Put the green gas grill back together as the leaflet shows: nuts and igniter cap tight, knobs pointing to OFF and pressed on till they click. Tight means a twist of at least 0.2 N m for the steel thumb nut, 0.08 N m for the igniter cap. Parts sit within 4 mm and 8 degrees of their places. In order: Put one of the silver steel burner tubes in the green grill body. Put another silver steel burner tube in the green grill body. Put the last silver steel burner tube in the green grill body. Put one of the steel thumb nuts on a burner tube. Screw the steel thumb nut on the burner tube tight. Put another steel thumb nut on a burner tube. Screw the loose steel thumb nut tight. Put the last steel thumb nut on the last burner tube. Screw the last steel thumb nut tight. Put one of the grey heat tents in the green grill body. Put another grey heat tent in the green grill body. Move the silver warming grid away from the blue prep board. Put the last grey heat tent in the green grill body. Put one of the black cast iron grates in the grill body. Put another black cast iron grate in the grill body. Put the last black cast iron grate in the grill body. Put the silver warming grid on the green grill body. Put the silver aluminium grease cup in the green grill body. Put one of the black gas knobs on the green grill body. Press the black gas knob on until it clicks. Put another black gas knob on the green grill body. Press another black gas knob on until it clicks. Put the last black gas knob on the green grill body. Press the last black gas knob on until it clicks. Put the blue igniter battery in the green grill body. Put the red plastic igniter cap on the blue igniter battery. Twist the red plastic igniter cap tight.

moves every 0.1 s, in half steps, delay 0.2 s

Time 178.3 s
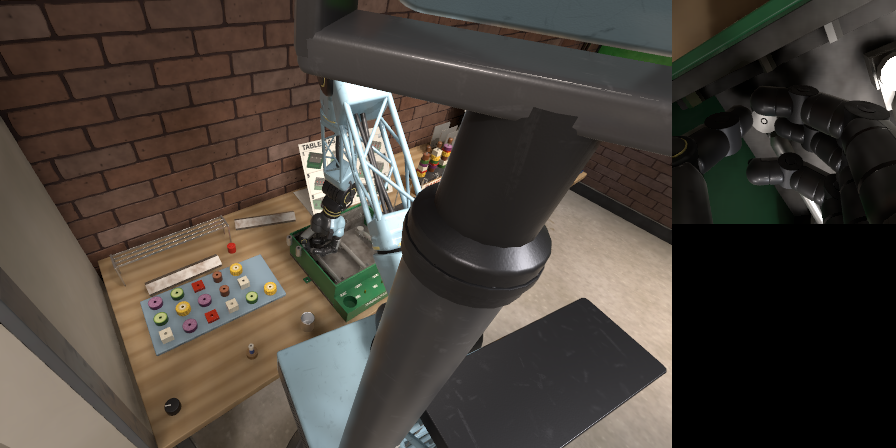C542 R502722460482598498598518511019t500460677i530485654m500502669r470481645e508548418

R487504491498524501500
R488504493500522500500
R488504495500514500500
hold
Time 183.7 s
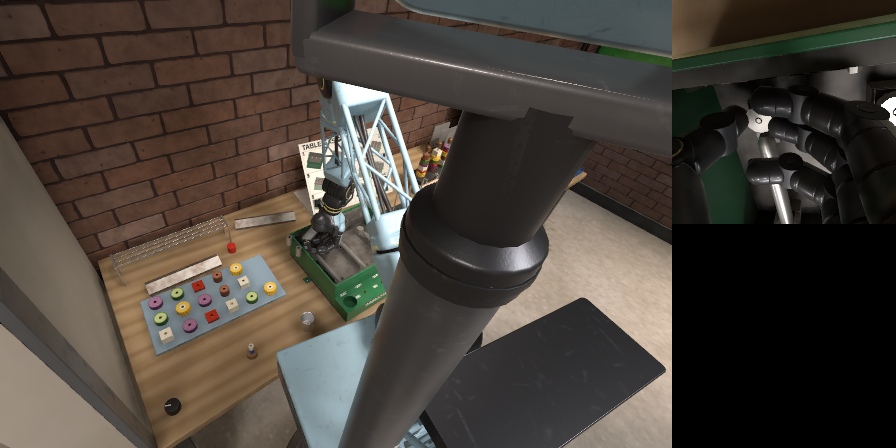C542 R503723462484598492590518540017t500456677i530485654m500497668r470481645e508549419

Rt500518497
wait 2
R499502498500506500500
R494502495500514500500
R491502492500516500500
R489502491500516500500
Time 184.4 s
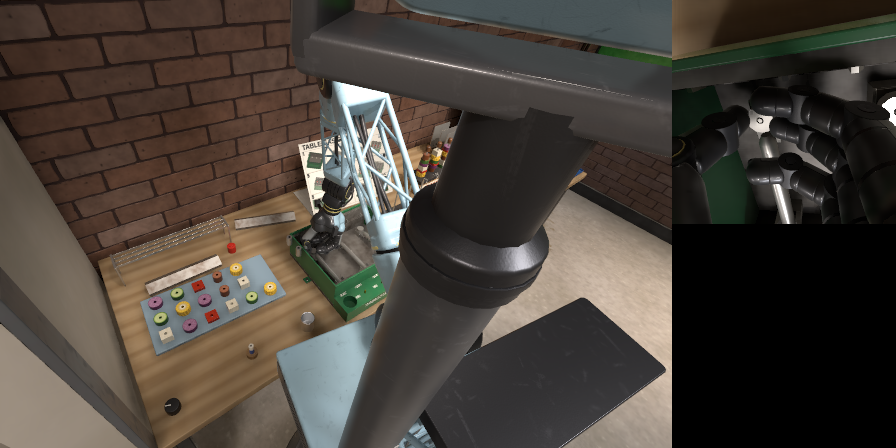C542 R503722462484598493590518539017t500457677i530485654m500498668r470481645e508549419

R489504491500518500500
R490504493500520500500t500515497m500483490
R488504493498520501500t500514497
R488504493498518501500m500481489
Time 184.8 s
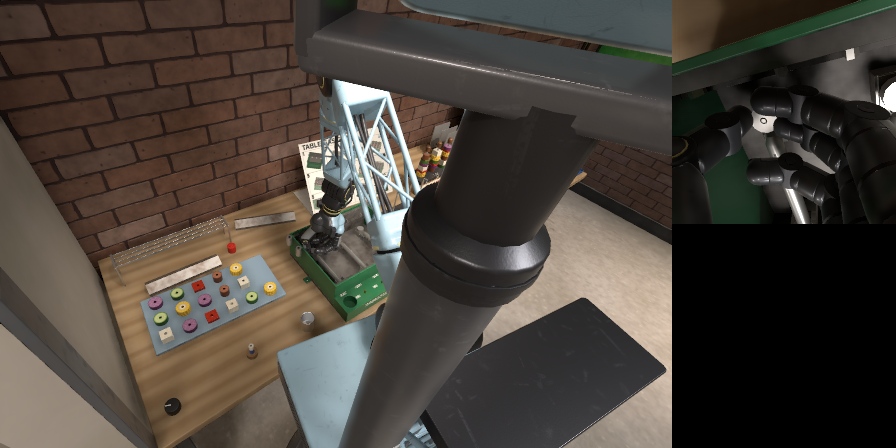C542 R502722461483598495594518528018t500460677i530485654m500501669r470481645e508548418

R490504493500512500500t500513497
Rm500480489e493502498
hold
hold
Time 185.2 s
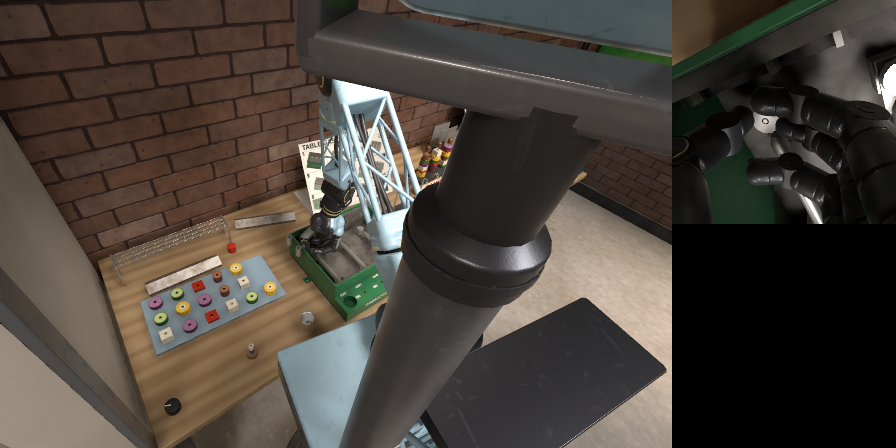C542 R502722461483598497597517517019t500461677i530485654m500503670r470481645e507548417

R501504498
R511502501
R511502501
hold
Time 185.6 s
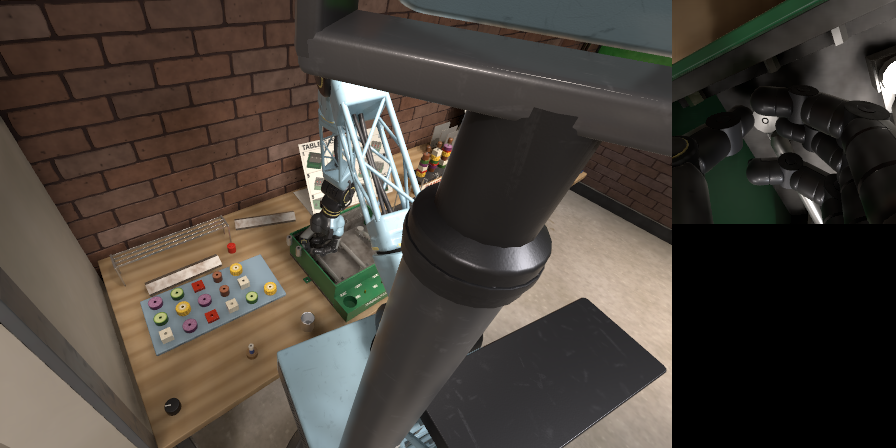C542 R502722460483598497597517517018t500460677i530485654m500502669r470481645e507548417

Rt500516497m500484491
R504500501m500485491
Rt500488500m500502502
Rt500477500m500505504
Rt500476499m500507504
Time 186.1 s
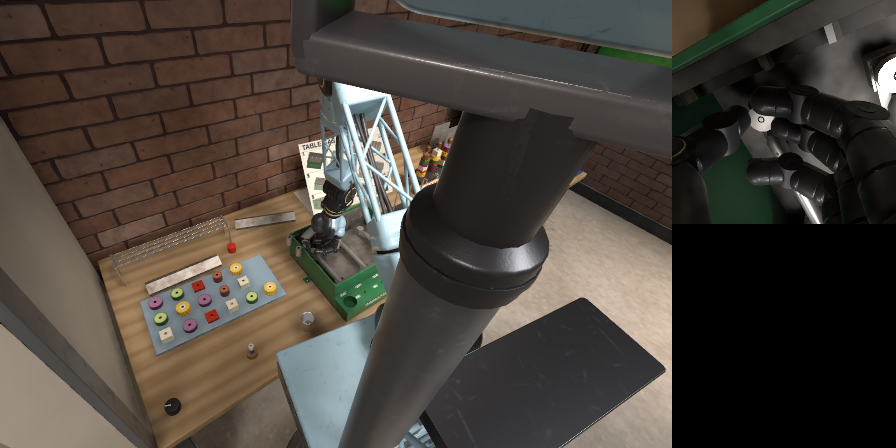C542 R503722460483598497597518517018t500458677i530485654m500499669r470481645e508548418

Rt500479498m500504503
Rt500496498m500500501
Rt500505499m500498500
Rt500508499
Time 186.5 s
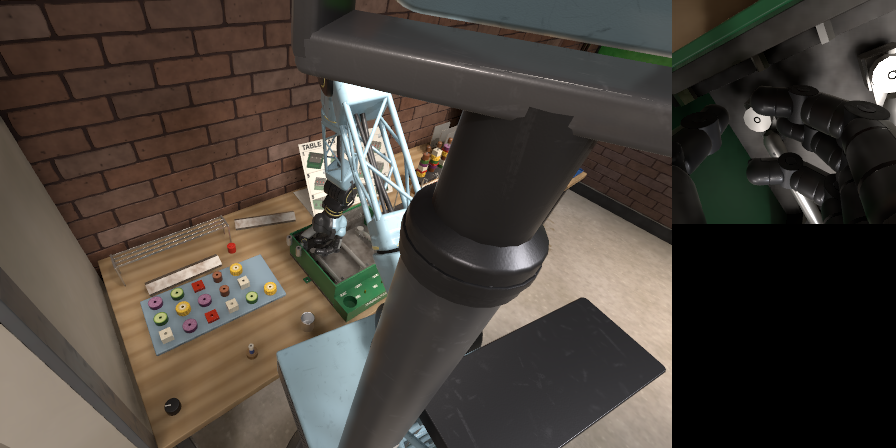C542 R504722461483598497597518516046t500435677i530485654m500504672r470481645e508548418

Rt500506500
hold
hold
R500482500
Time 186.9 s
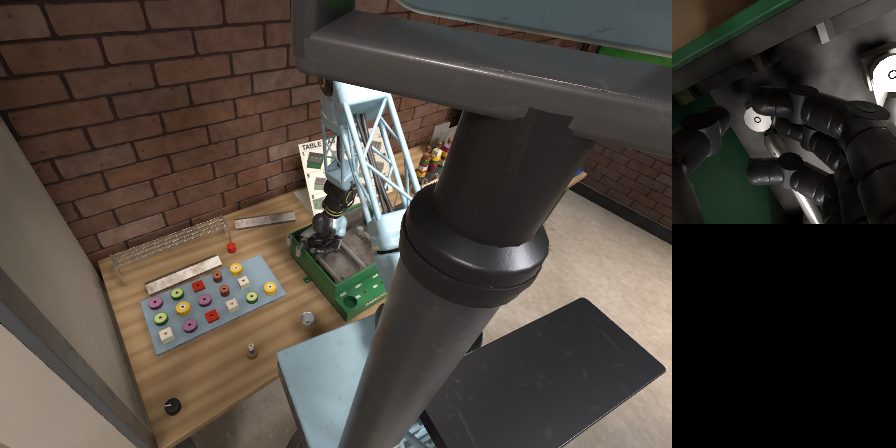C542 R504722461483598497597518516039t500440676i530485654m500502672r470481645e508548418

R500464500
R499446498
R498440501
R500440500
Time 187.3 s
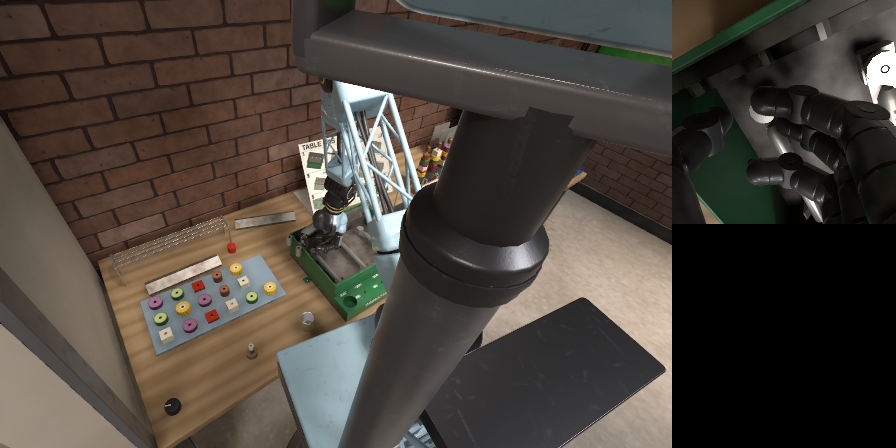C542 R504717460483598497597518516038t500441676i530485654m500502672r470481645e508545415

R500448500
R500470500
R500492500498500501500
hold
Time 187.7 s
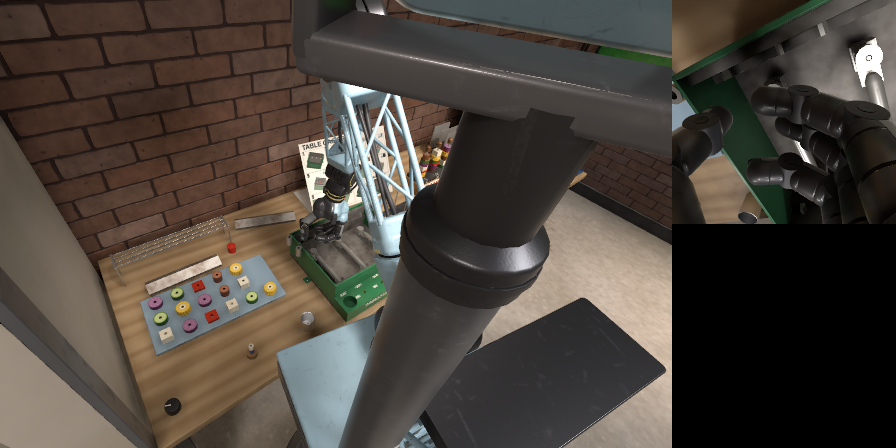C542 R504705461483598497597518516038t500441676i530485654m500502672r470481645e507537407

R500500500
Rt500489500i500506506m500494496r500504506
Rr500507508
Rt500490500i500505506m500495496r500506507
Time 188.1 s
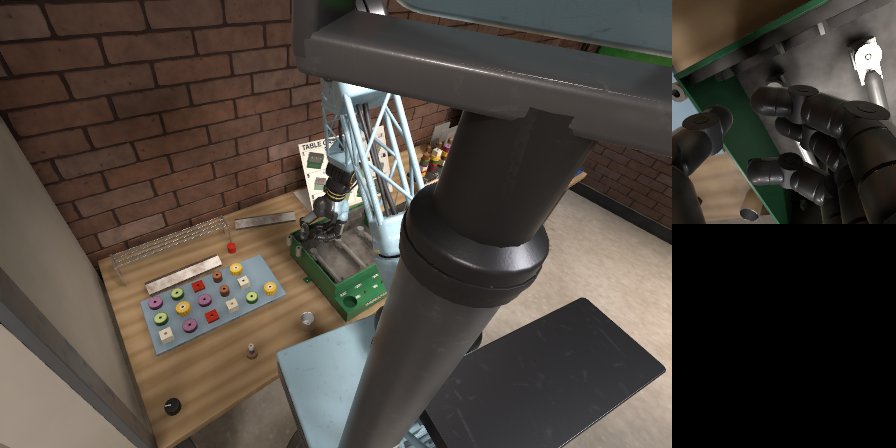C542 R504705460482598497597518516038t500440676i530485654m500502672r470481645e507537406

Rt500491500i500503505m500497497r500505506
Rt500492500i500503504m500498497r500503505
Rt500492500i500503504r500503505
Rt500494499r500502504
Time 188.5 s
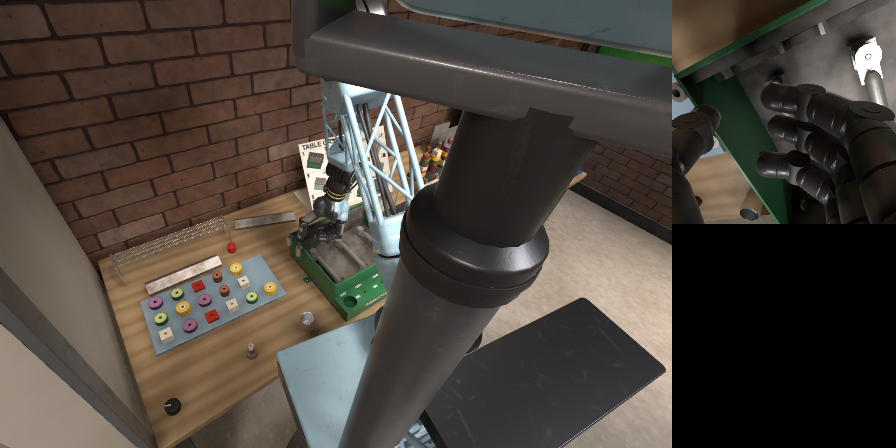C542 R504705460482598497597518516045t500428676i530492662m500496667r470488655e507537406

Rr500502504
Rr500502504
Rr500503504
Rt500499500r500503504
hold
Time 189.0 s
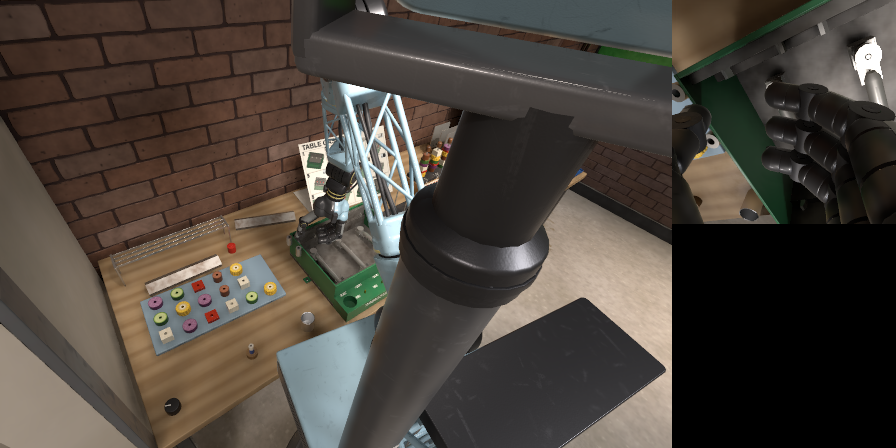C542 R504705461482598497597518516050t500421676i530494665m500494666r470492662e507537406

hold
R514482506500504500500
R534466515500508500500
R560464526500514500500
R586474537500520500500
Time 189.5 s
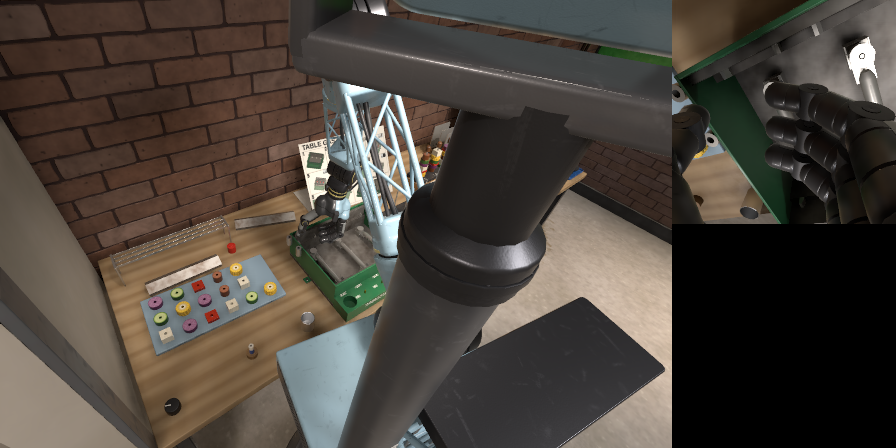C542 R505702462482598497597518514051t500420676i530494665m500494666r470494665e508536405

R603482547500526500500e532502518
R612484548499528498500e532508524
R615488550499528498500e536512529
R617490551499528498500
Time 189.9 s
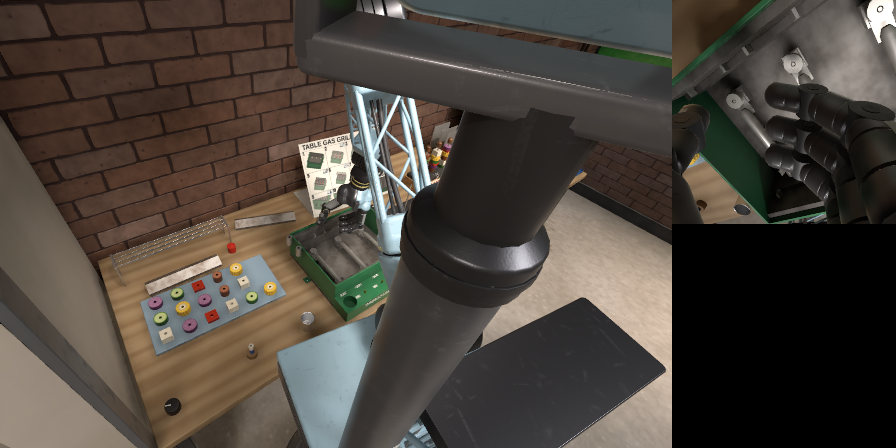C542 R525697470482598500598518498051t500420676i530494665m500495666r470494665e514534406

R617492551499528498500
R615490550501530498500
R615490550502530499500
R615490550502528499500
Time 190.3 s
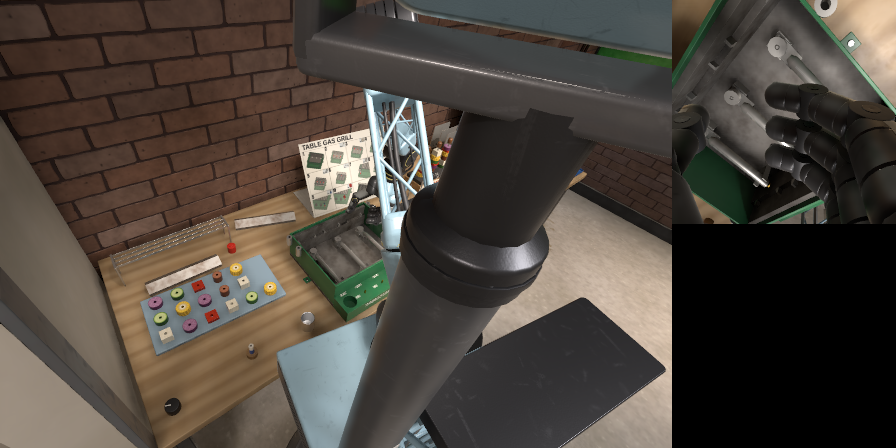C542 R550695481483599503596517477051t500420676i530494665m500495666r470494665e523537413

R617490551499528498500
R615490550499528498500
R613490550501528498500e538536539
R615490550502528499500e540540538
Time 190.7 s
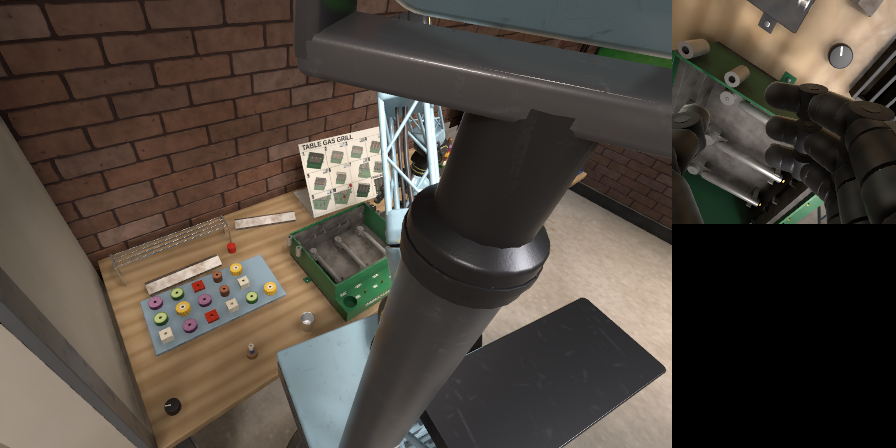C542 R575693492485599506589516457051t500420676i530494665m500495666r470494665e532543421

R615490550501530498500
R615492552501530498500
R615500552502528499500
R612514548500528500500
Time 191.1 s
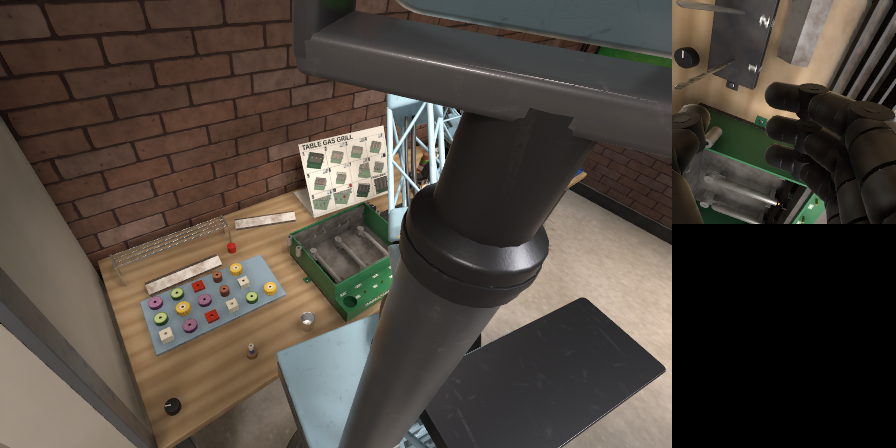C542 R600690503488599509578515439051t500420676i530494665m500495666r470494665e542552430

R603540545499526498500
R586562537501520498500
R555578525502514499500
R527580513504508499500
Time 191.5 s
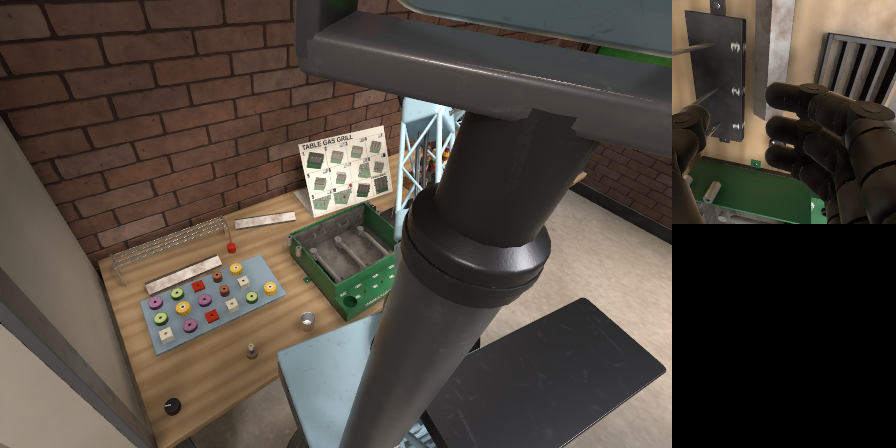C542 R623696513490599510564514425051t500420676i530494665m500495666r470494665e555565438

R507566504e508542519
R498546499e500528513
R496524499e499510504
hold
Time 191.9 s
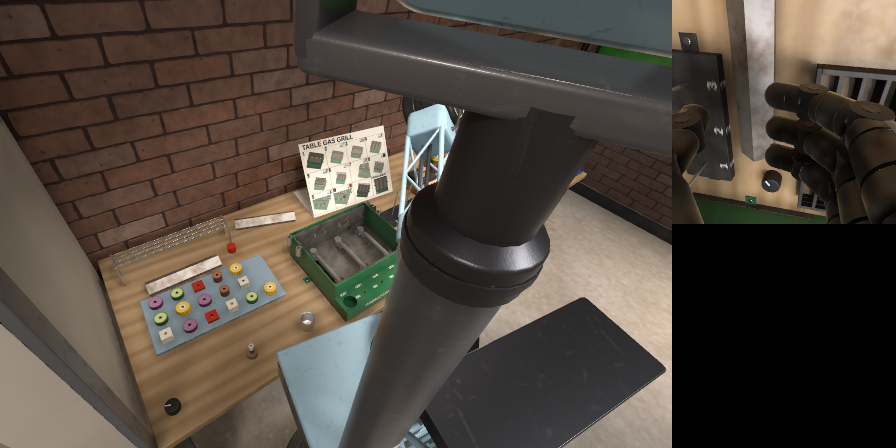C542 R629711515490599511561515422051t500420676i530494665m500495666r470494665e562578444

hold
hold
hold
R500500500t500496500
